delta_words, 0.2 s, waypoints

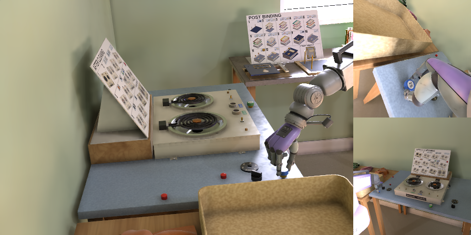R 266 638 1050, 0 100 0, -84 0 -54, 7, tips 15 26 121, 16 64 123, 7 32 74, -8 28 68, -16 30 59. Base. Camera 662, -3 39 92, 100 8 0

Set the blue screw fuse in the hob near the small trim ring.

R left 1 up 10 away 6 ccw 1 close 7t501514496i502487497m500500497r500500497l500501499 B500500500
